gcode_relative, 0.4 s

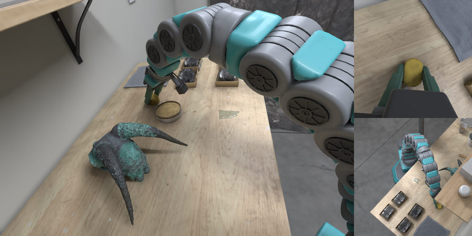R 706 94 818, 57 8 -82, 14 -99 0, 33. Camera 186 326 1172, 66 -40 -64, -63 -76 -17

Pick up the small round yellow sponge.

G91 G1 X-3.3 Y-2.0 Z24.1 A0.0 B0.0 C0.0 S31.7
